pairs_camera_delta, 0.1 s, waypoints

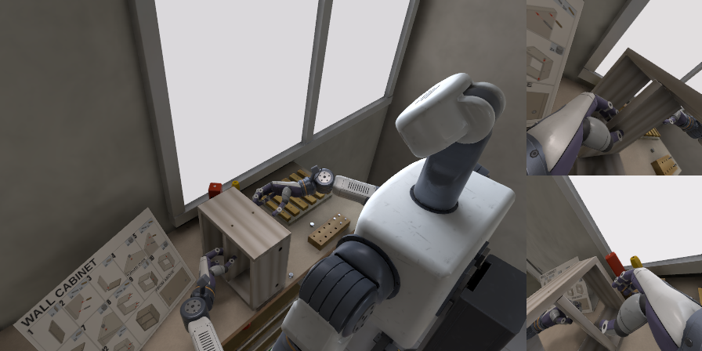R 8 105 1203, -60 73 -33, -79 -48 38, 67, tips 15 7 124, 21 88 126, 4 90 125, -12 87 122, -27 86 110. L -102 249 1110, 72 -26 64, 66 51 -54, 11, tips 16 -33 124, 25 -59 125, 7 -59 125, -10 -43 56, -22 -42 51. Base. Camera 1031, 4 -77 -64

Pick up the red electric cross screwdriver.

R: position x=-2 y=-37 z=+6 rotation rx=+9.0 ry=+0.6 rz=-5.0 grip=-3 thumb thumb_x=+0 thumb_y=+1 thumb_z=+0 index index_x=+0 index_y=-3 index_z=+0 middle middle_x=+0 middle_y=-5 middle_z=+0 ring ring_x=+0 ring_y=-1 ring_z=+0 little little_x=-1 little_y=+2 little_z=-1 | L: position x=-1 y=+4 z=+3 rotation rx=-0.8 ry=+0.1 rz=-0.2 grip=-11 thumb thumb_x=-4 thumb_y=-20 thumb_z=-8 index index_x=-3 index_y=+12 index_z=-4 middle middle_x=-1 middle_y=+7 middle_z=-3 ring ring_x=+0 ring_y=+0 ring_z=+0 little little_x=+0 little_y=+0 little_z=+0 | base forward=+0 left=-1 turn_left=+0.0
